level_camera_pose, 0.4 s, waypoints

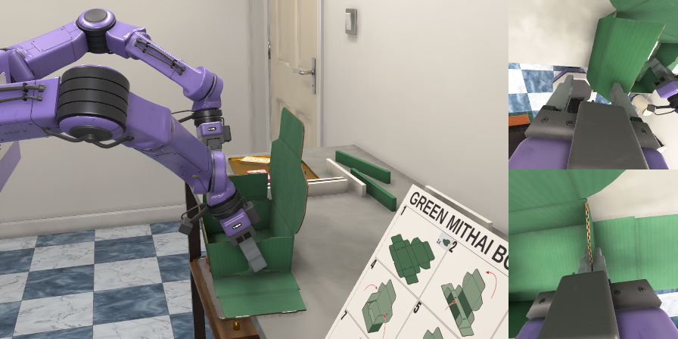R -8 512 1135, 41 91 8, 21 -1 -98, 6. L -99 410 1378, 11 96 -27, 20 -29 -94, 72. Base. Camera 539, -1 27 96, 100 3 0
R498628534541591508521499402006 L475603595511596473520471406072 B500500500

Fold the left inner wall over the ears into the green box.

R498629534541591509522500402000 L484610588519596478521474406066
